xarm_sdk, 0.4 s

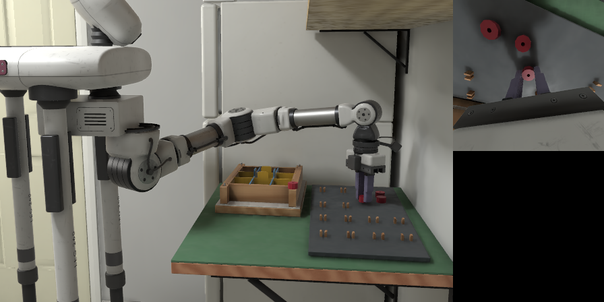R 819 170 915, 0 0 -100, 50 -86 0, 24. Base. Camera 654 -1289 1303, -14 97 -18, 99 14 -1
arm.set_servo_cartesian([819.0, 170.3, 915.0, 179.9, 0.1, 30.2])
arm.set_gripper_position(184)
base.move(0.0, 0.0, 0.0)

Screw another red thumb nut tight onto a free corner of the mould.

arm.set_servo_cartesian([776.6, 215.5, 954.2, 179.9, -0.1, 35.3])
arm.set_gripper_position(0)
